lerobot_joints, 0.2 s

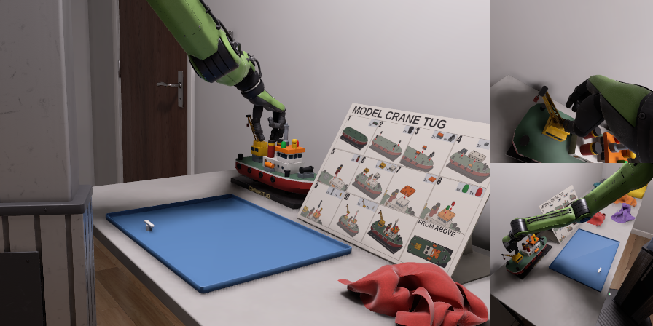R joints 23 35 61 -67 61, 521 -545 141, 1 0 -100, 35 -94 1, 24, tips 14 28 123, 24 67 125, 6 68 126, -10 40 66. Torso joints 871. Base. Camera -951 -240 397, 96 -16 -22, -16 -99 2
{"j1.pos": 22.6, "j2.pos": 34.6, "j3.pos": 60.8, "j4.pos": -67.0, "j5.pos": 61.0, "grip.pos": 25, "thumb_x.pos": 13.9, "thumb_y.pos": 28.4, "thumb_z.pos": 122.9, "index_x.pos": 24.1, "index_y.pos": 67.4, "index_z.pos": 125.2, "middle_x.pos": 6.4, "middle_y.pos": 68.1, "middle_z.pos": 125.8, "ring_x.pos": -9.8, "ring_y.pos": 40.1, "ring_z.pos": 65.7, "t1.pos": 871.4, "forward.pos": 0.0, "left.pos": 0.0, "turn_left.pos": 0.0}

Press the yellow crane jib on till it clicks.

{"j1.pos": 22.2, "j2.pos": 35.0, "j3.pos": 61.5, "j4.pos": -67.8, "j5.pos": 61.1, "grip.pos": 29, "thumb_x.pos": 15.4, "thumb_y.pos": 24.8, "thumb_z.pos": 124.9, "index_x.pos": 24.2, "index_y.pos": 67.5, "index_z.pos": 125.2, "middle_x.pos": 6.4, "middle_y.pos": 67.7, "middle_z.pos": 125.8, "ring_x.pos": -9.9, "ring_y.pos": 40.5, "ring_z.pos": 65.1, "t1.pos": 870.3, "forward.pos": 0.1, "left.pos": 0.0, "turn_left.pos": 0.0}
